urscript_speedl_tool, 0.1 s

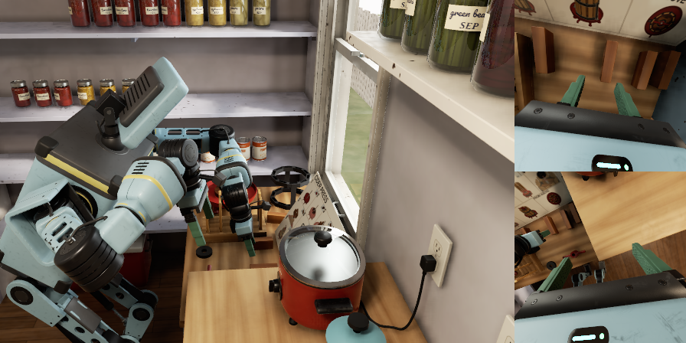R -125 635 924, 26 97 -2, -8 0 -100, 110. L -9 897 1191, 25 97 0, 1 0 -100, 54. Base. Camera 1004, 0 46 89, 100 -1 0

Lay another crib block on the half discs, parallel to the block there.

speedl(in_tool([0.000, 0.000, 0.000, 0.00, 0.00, 0.00]), a=5) # right
rq_move(0) # right
speedl(in_tool([-0.009, 0.043, 0.058, 0.05, -0.02, -0.12]), a=5) # left
rq_move(129) # left
set_base([0.000, 0.000, 0.00])
